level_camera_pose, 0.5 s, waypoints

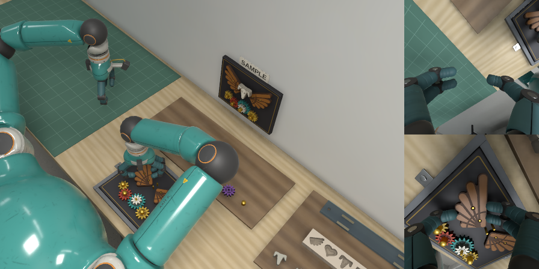R -138 1053 652, 3 100 1, 99 -3 15, 47, tips 0 -33 130, 12 31 131, -12 31 131. L -261 912 865, 0 100 0, 1 0 -100, 49, tips 0 34 130, 12 -32 132, -12 -32 131. Base. Camera 1074, 3 79 61, 100 -4 0
R465763413503600501599497515047t500500500i500500500m500500500 L435728466500600500501500400049t500500500i500500500m500500500 B500500500

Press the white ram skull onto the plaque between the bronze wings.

R468754411503600502599497515052t500499502i500503503m500503503 L449735460500600499565500424049
